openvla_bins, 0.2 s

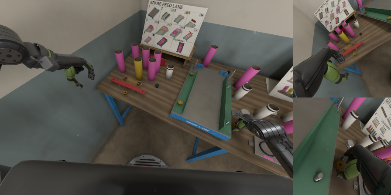R 503 160 608, 0 58 82, 68 -60 42, 20, tips 15 23 124, 15 72 125, 6 43 74, -10 40 66, -21 39 60. L -251 -69 444, 0 58 81, -46 72 -52, 40, tips 15 -19 124, 24 -74 125, 6 -74 125, -10 -40 66, -21 -39 59. Base. Head 3 55. Camera 612, 0 -57 -82

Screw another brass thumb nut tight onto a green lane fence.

128 129 130 128 128 128 40 128 130 128 128 127 128 128 128 128 128 128 128 128 128 128 128 128 128 128 128 128 107 128 128 128 128 128 128 128 128 128 128 128 128 128 128 128 128 128 128 128 128
